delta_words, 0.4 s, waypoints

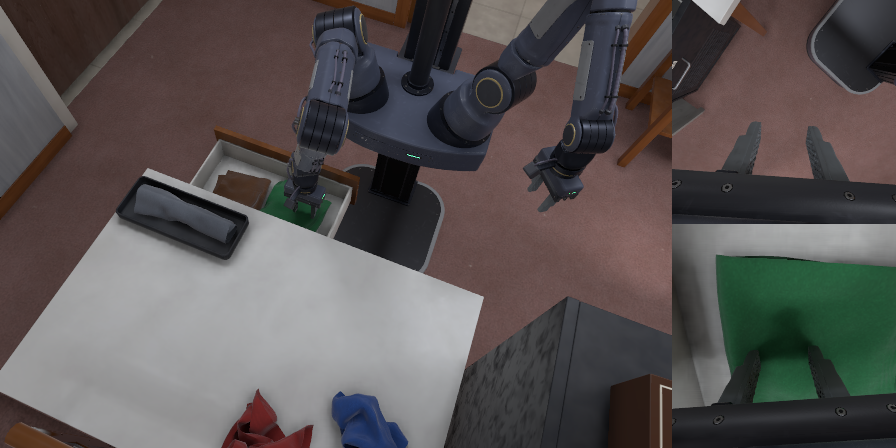R -38 1256 713, -3 100 -8, -93 0 37, 48. L 507 917 570, 0 100 0, -24 0 97, 45. Base. Camera 1940, 4 88 47, 100 -5 0

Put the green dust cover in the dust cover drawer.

R right 8 up 15 near 5 tipaway 3 tipright 1 L right 0 B500500500
